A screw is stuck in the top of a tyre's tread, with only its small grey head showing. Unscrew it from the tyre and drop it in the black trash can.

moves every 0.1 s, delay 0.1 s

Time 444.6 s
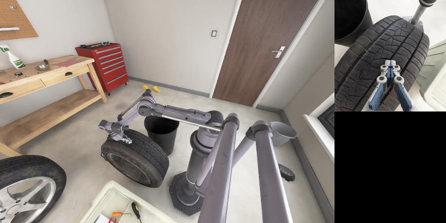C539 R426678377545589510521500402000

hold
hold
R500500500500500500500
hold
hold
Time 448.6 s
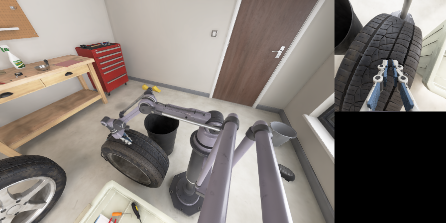C539 R426678376544590498499498400010

hold
hold
R499513502
hold
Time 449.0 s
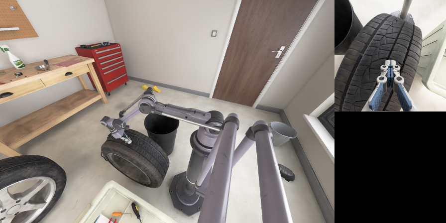C539 R426677376544590498499498400000

hold
hold
hold
R499508501
R498504500501500501510
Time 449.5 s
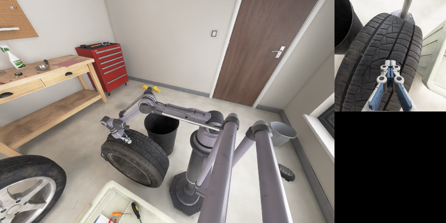C539 R426677377543590498499498400000

R498501500501500501507
R499499500500500501504
R502499500500499500500
R504499500500498499500
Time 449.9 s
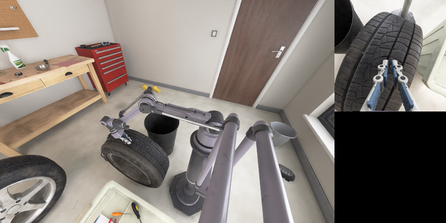C539 R425677377542591498499499400010

hold
R501501500
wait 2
R501501500
R502501500
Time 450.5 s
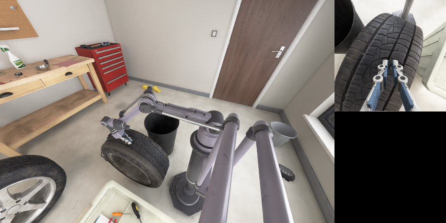C539 R426677376543590499501499400010

hold
R501502500
hold
hold
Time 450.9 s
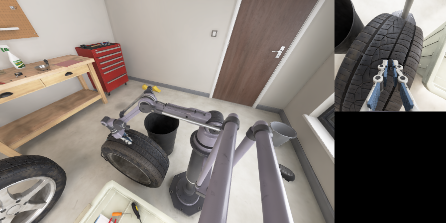C539 R427677376543590499501499400010

R500503500
R499504500
R499506500
R498508501
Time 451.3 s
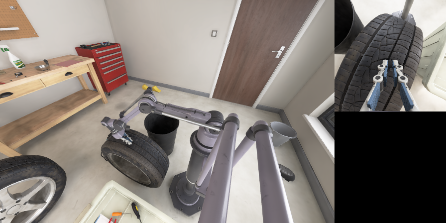C539 R427678376544590499500499400010

R498509501
R498510501
hold
R498511501
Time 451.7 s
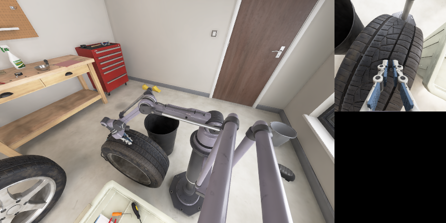C539 R427678376545589499501499400010

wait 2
R498503501
R499498501
R499496500
R498497500
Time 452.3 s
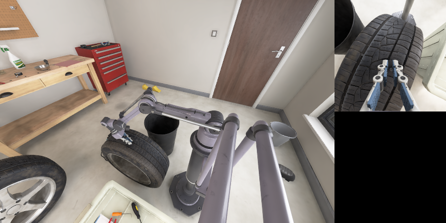C539 R427678376544590499501499400010

R499500500500500501500
R499502500
hold
hold
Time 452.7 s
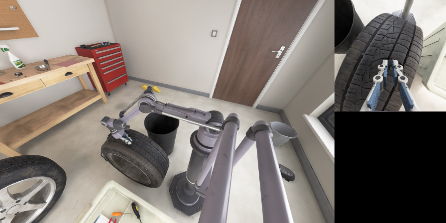C539 R426677376543590499501499400010

R500501499
R501501499
hold
R500501500
R500501500
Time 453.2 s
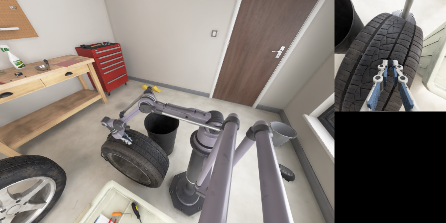C539 R426678376543590499501499400010

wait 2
R499502501
R499504501
R499506502
R499507502
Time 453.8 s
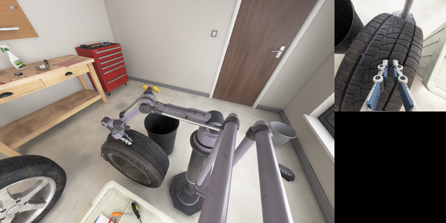C539 R426678376543590499501499400010

R499508502
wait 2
R499509502
R499510502500500501490
R499511502
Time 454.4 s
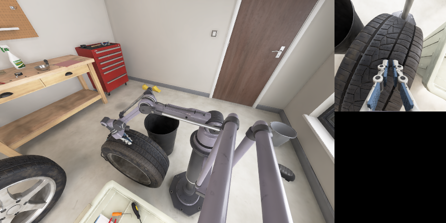C539 R426678376544590499501499400010

hold
hold
hold
hold
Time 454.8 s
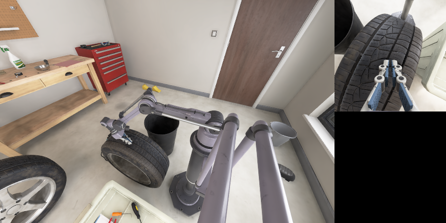C539 R426678376544590498501498400005

hold
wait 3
R498510505502493501500
R497510506503485500500
R497510506504482500500
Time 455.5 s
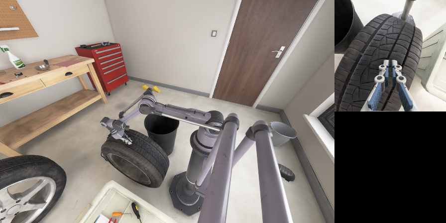C539 R426678376545589500504498400005

R497510505503482500500
R497510505503482500500
R497510505504482500500
R497510505504482499500
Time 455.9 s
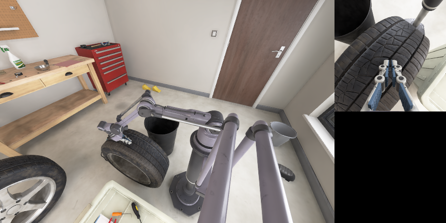C539 R426678376546588514530500405005

R497511504503482499500
R496509501503482499500
R496509500503483499500
R496509500502489500500
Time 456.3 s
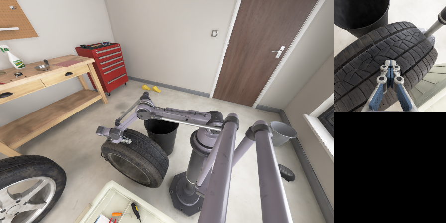C539 R425678377544585529551502414000

hold
hold
R500500500500500500500
hold
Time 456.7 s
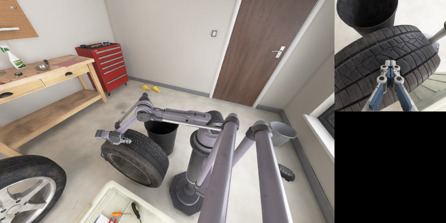C539 R425678377543583537561504421000

hold
hold
hold
R499499499499499501513
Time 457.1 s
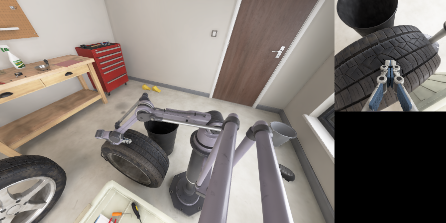C539 R425678377543582537561504421000

R499497499498500502500
R500497498496506503500
R501497498496512503497
R502498499496515503500
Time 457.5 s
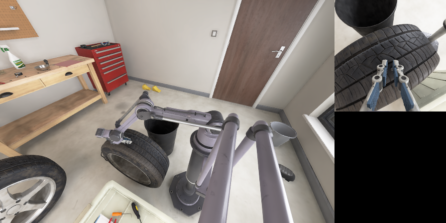C539 R425677377542584533558503419013

R502500499496515503500
R501501500497510502500
hold
hold
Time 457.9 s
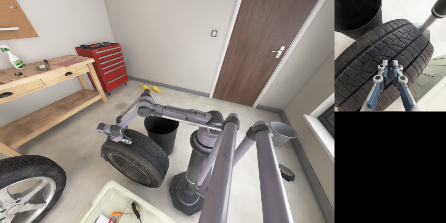C539 R426677377544587521542501409010

hold
R501501500499506501500
R501501499498511502500
R501500500498513502500
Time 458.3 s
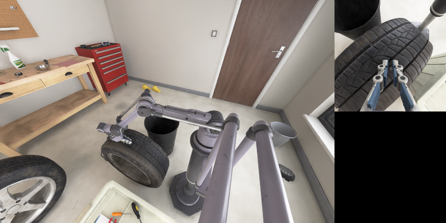C539 R426677377544588518537500407010

R501500500498513502500
R500501500498508502500
R500502500
hold
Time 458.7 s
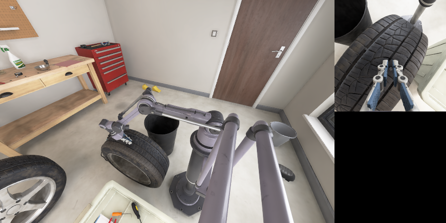C539 R426677377544590507521498402010

hold
R499501500
hold
hold
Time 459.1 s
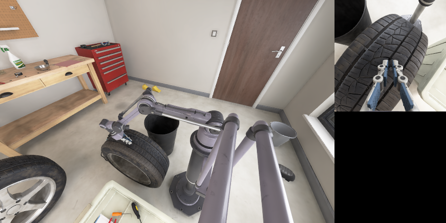C539 R426678377544590507521498402010

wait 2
R499502501
R498503501
R498505502
R498506502
hold
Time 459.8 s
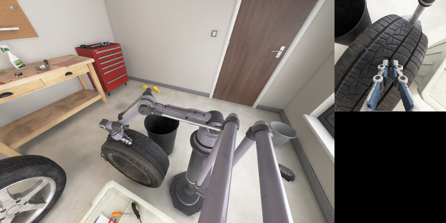C539 R426678377544589507521497402010

hold
R497508502
R496509502500500501489
hold
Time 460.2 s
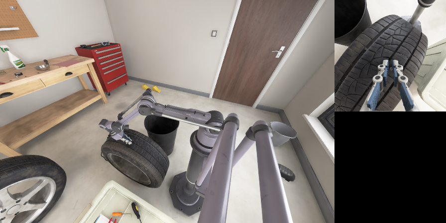C539 R426678377545589507521497402010

hold
hold
hold
hold
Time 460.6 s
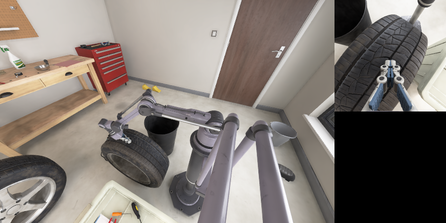C539 R425677377545589507521497402000

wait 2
R499507500
R499503500501500502510
R499500499501500501507
R500499499500499501504
R502498499500499500500
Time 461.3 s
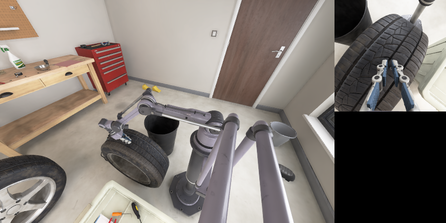C539 R425677377544590507521498402014

R504499498
R503500498
hold
hold
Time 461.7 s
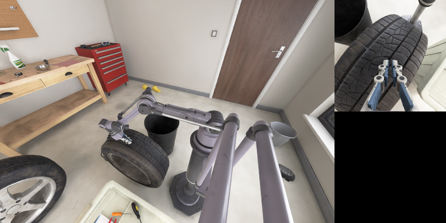C539 R426677376544590508522498402007

R501500500
R501501500
R500502500
R500502500
hold
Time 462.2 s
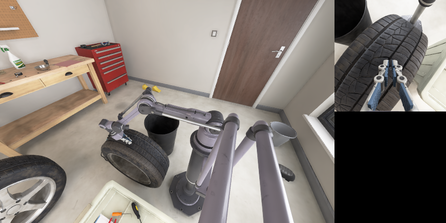C539 R426677376544590508522498402007

hold
hold
R499502501
R499504501
R499506502501500500500
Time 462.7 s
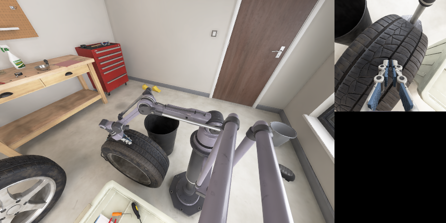C539 R426678376544589508522498402007

R499507502
R499508503
hold
hold
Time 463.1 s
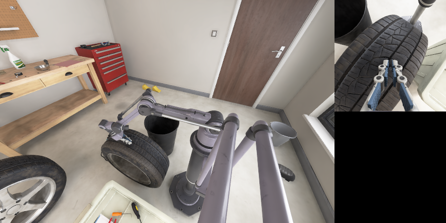C539 R426678376545589508522498402008

R499509503
R499510503500500502492
hold
hold
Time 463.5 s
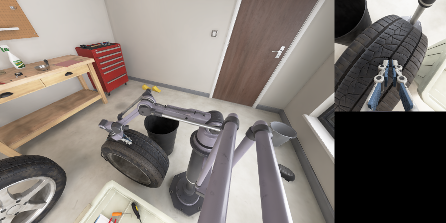C539 R426678376545589508522497402006

hold
hold
hold
hold
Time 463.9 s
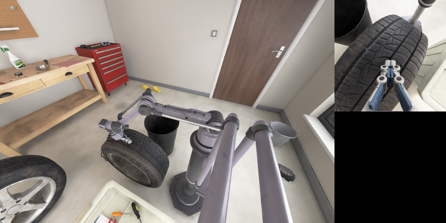C539 R426677377545589508521498402000

hold
R499507500
R499503500501500501510
R499500499501499501507
R500499499500499501508
R501498499501497500500
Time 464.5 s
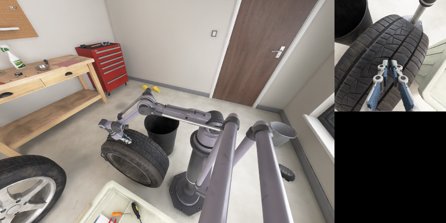C539 R426677377544589509522499402010

R502498499502495499500
R501500499
hold
R500501500
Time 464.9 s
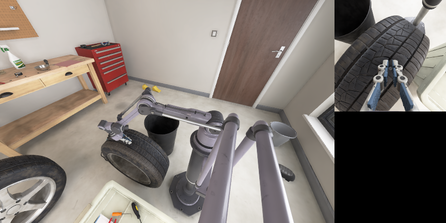C539 R426677376544589512527500404009

hold
hold
hold
R500500500501500500500
hold
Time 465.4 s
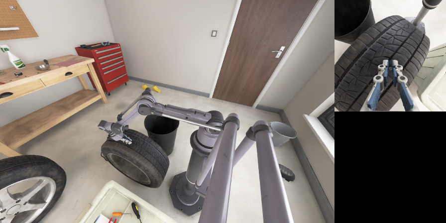C539 R426677376544589512527500404009

hold
R500501500
hold
hold
hold
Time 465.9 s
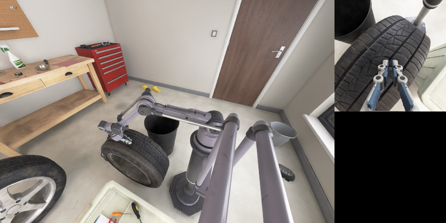C539 R426677376544589513527501404009

R499502501
R499505501
R499506501
R498508502
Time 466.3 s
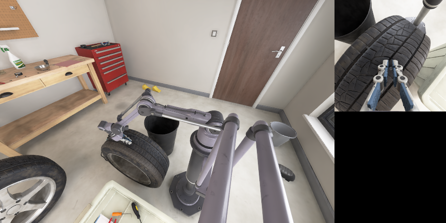C539 R426678376544589513527501404009

hold
hold
hold
R499509502
R499510502501500502490
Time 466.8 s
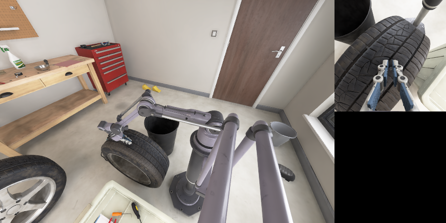C539 R426678376545588513527500404010

hold
hold
hold
hold
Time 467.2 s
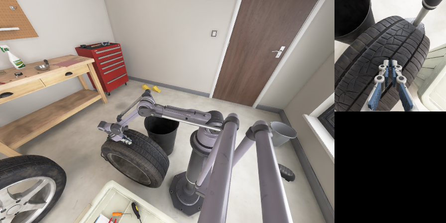C539 R426678376545588513527500404005

hold
hold
hold
R499508501
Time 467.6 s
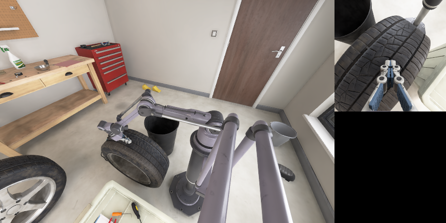C539 R426677377545588513526501404000

R499503500500500501510
R499500499500500501507
R500499499500500501504
R501498499
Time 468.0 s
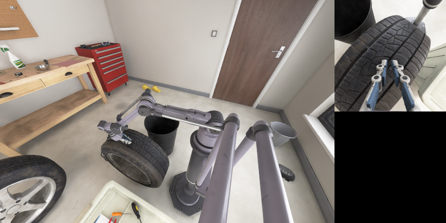C539 R425677377544589513526501404015

R503499500500501500500
hold
hold
hold
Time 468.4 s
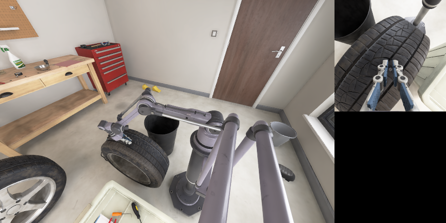C539 R426677376544589513525501403010

R499501501
R498501501
R498501501
R499501500
hold
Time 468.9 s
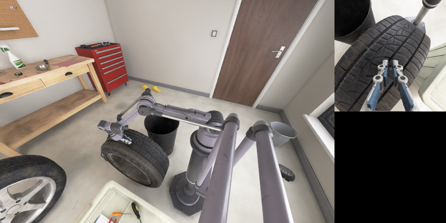C539 R426677377544589513525501403010

R500501500
hold
hold
hold
